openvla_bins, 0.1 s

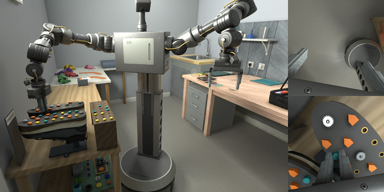R -528 65 915, 0 94 33, 17 -33 93, 13. L 376 -49 825, 1 94 34, -95 -10 31, 110. Base. Camera 569, -1 -94 -34

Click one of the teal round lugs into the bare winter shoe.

128 129 128 128 128 128 1 128 128 128 128 128 128 255 128 128 128
